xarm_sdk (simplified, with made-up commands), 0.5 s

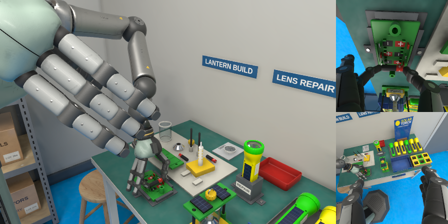R 457 -205 484, 53 43 -73, 60 -80 -3, 126, tips 0 -75 145, 23 74 147, 0 74 147, -23 74 147. L 420 181 48, 22 -26 -94, 73 68 -1, 46, tips 0 33 145, 23 -88 141, 0 -30 147, -23 -87 142. Base. Camera 569 -464 587, -14 90 -41, 99 14 -2
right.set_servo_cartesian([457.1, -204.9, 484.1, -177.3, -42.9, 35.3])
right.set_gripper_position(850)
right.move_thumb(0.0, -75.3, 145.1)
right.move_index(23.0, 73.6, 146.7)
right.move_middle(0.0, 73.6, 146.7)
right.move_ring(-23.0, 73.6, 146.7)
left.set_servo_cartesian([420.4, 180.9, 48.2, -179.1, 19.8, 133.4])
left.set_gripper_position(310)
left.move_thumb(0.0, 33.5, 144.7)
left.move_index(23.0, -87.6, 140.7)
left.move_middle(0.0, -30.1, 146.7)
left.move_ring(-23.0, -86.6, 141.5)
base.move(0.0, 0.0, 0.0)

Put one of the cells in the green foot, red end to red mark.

right.set_servo_cartesian([457.0, -204.8, 484.1, -177.4, -42.9, 35.3])
left.set_servo_cartesian([421.1, 180.7, 45.6, -179.1, 19.9, 133.4])
left.set_gripper_position(208)
left.move_thumb(0.0, 29.8, 144.2)
left.move_index(23.0, -87.3, 140.9)
left.move_middle(0.0, -24.2, 145.5)
left.move_ring(-23.0, -89.9, 139.3)
base.move(0.1, -0.1, 0.0)
